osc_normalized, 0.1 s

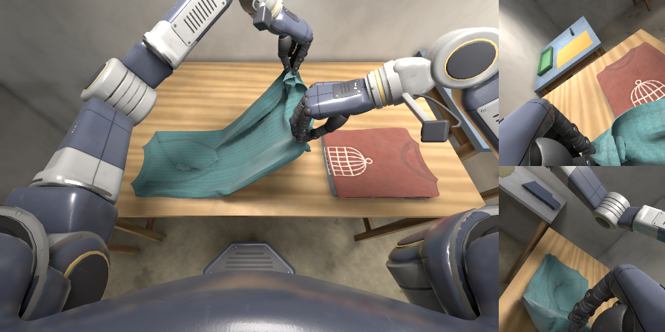R 346 -112 1102, 3 24 -97, 12 96 25, 0, tips 15 36 124, 22 50 125, 9 52 127, -13 47 121, -28 49 109. L 562 -112 1102, 1 -9 -100, -12 99 -9, 0, tips 15 -39 125, 22 -51 126, 2 -47 125, -13 -47 122, -28 -49 109. Base. Head 0 62. Camera 99 -1 1435, 47 0 -88, 0 -100 0

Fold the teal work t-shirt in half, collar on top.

[0.001, 0.006, 0.010, 0.000, 0.000, 0.000, 1.00, 0.000, 0.000, 0.000, 0.000, 0.000, 0.000, 0.000, 0.000, 0.000, 0.000, 0.000, 0.000, 0.000, 0.000, 0.000, 0.001, 0.005, 0.008, 0.000, 0.000, 0.000, 1.00, 0.000, 0.000, 0.000, 0.000, 0.000, 0.000, 0.000, 0.000, 0.000, 0.000, 0.000, 0.000, 0.000, 0.000, 0.000, 0.000, 0.000, 0.000, 0.000, 0.000]
